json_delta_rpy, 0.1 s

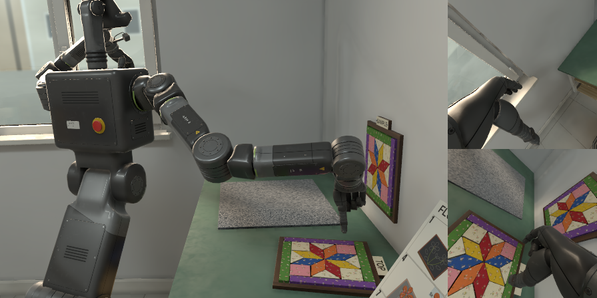R -25 -756 122, 0 -6 -100, 100 8 0, 51, tips 15 2 125, 15 92 125, 6 43 74, -10 40 66, -22 39 59. L 387 198 478, 0 0 -100, -100 0 0, 96, tips 15 12 123, 21 -106 124, 4 -106 125, -13 -107 122, -28 -104 102. Base. Camera -929 -822 527, 89 39 -23, 39 -92 -4

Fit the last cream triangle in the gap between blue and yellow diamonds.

{"right": {"position": {"x": -0.4, "y": 2.0, "z": -2.2}, "rotation": {"roll": 0.4, "pitch": -0.2, "yaw": 0.7}}}
